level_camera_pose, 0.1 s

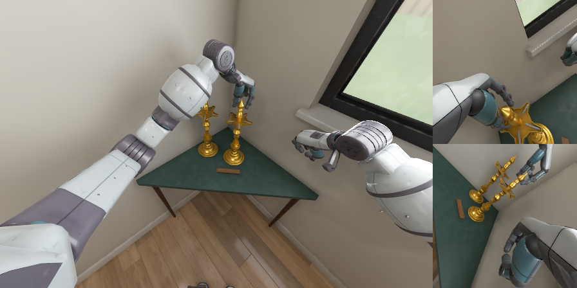R 375 507 403, 30 94 17, -49 0 87, 0, tips 24 45 133, 27 71 136, 9 55 93. L 114 402 608, 0 100 0, -81 0 -59, 6, tips 0 -39 154, 44 -75 155, 9 -55 87. Base. Head 6 48. Camera 804, 0 74 67, 100 0 0
R594627351530594517451500587000t500500500i500500500m500500500 L529600402500600500419500441006t500500500i500500500m500500500 B500500500 E500500

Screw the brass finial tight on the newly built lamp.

L529600402500600500419500441020t518511500i484489500m500500499
